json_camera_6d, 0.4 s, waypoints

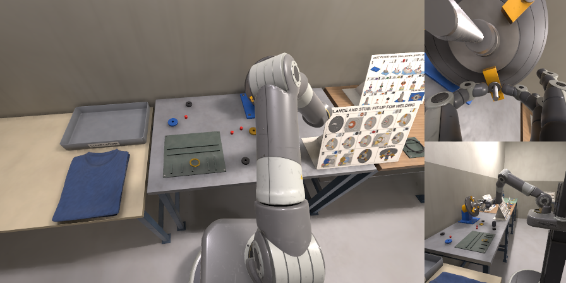R 389 -246 992, -7 -51 86, 67 -66 -33, 24, tips 0 -26 157, 30 94 176, 0 22 161, -30 94 176. Base. Head 0 54. Camera 1694, 0 -59 -81
{"arm": {"position": [0.389, -0.246, 0.992], "rotation": [-0.736, -0.556, -0.386, 0.673, -0.660, -0.333], "gripper": 0.024, "thumb": [0.000, -0.026, 0.157], "index": [0.030, 0.094, 0.176], "middle": [0.000, 0.022, 0.161], "ring": [-0.030, 0.094, 0.176]}, "base": [0.000, 0.000, 0.000], "head": [-0.001, 0.940]}

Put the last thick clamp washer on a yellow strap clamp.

{"arm": {"position": [0.393, -0.230, 0.964], "rotation": [-0.736, -0.556, -0.386, 0.673, -0.660, -0.333], "gripper": 0.025, "thumb": [0.000, -0.025, 0.158], "index": [0.030, 0.108, 0.169], "middle": [0.000, 0.022, 0.161], "ring": [-0.030, 0.108, 0.169]}, "base": [0.000, 0.000, 0.000], "head": [-0.001, 0.940]}
